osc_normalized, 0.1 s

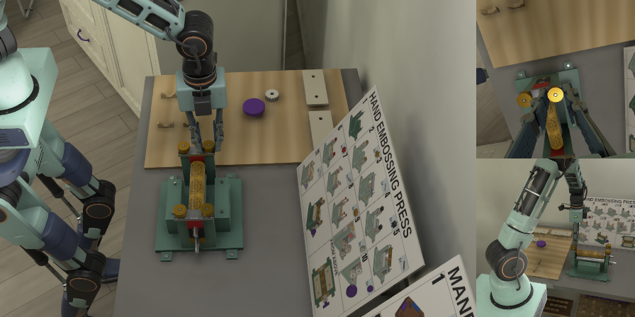R 494 -145 154, 1 0 -100, 100 7 1, 27. Base. Camera 575 -966 1046, -1 65 -76, 100 -2 -3

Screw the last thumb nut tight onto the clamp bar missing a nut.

[0.000, 0.000, 0.000, 0.000, 0.000, 0.000, 0.80, 0.000, 0.000, 0.000]
